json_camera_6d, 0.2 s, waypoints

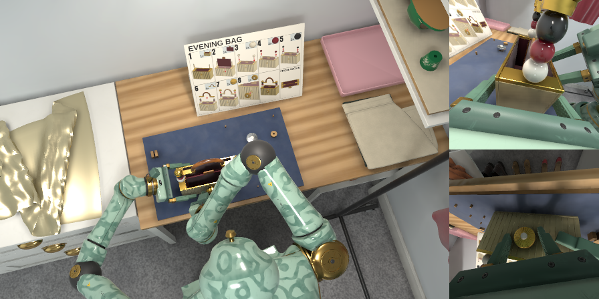R -42 146 1324, 12 -41 90, -91 31 26, 55. L -122 109 1345, 92 -10 37, 22 93 -30, 102. Base. Camera 1386, 0 -31 -95
{"right": {"position": [-0.042, 0.146, 1.324], "rotation": [0.387, 0.856, 0.342, -0.915, 0.309, 0.260], "gripper": 0.055}, "left": {"position": [-0.122, 0.109, 1.345], "rotation": [0.317, -0.364, -0.876, 0.222, 0.926, -0.305], "gripper": 0.102}, "base": [0.000, 0.000, 0.000]}

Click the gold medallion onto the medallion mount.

{"right": {"position": [-0.041, 0.147, 1.324], "rotation": [0.386, 0.856, 0.343, -0.915, 0.308, 0.259], "gripper": 0.062}, "left": {"position": [-0.122, 0.109, 1.345], "rotation": [0.318, -0.364, -0.875, 0.221, 0.926, -0.305], "gripper": 0.104}, "base": [0.000, 0.000, 0.000]}
